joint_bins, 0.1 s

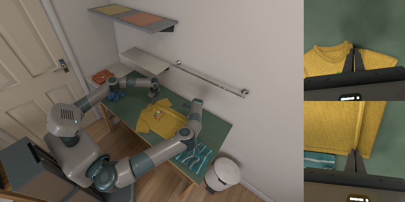R joints 100 27 -115 52 -70 80 -73, 789 -319 18, 0 0 -100, 100 7 0, 4. L joints 94 9 -98 56 -84 87 -40, 760 67 18, 0 3 -100, 100 7 0, 4. Torso joints 537. Base. Camera 75 -496 995, 52 44 -73, 66 -75 2

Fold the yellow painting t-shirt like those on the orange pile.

133 132 127 137 128 129 132 11 133 131 126 136 132 128 133 12 128 128 128 128
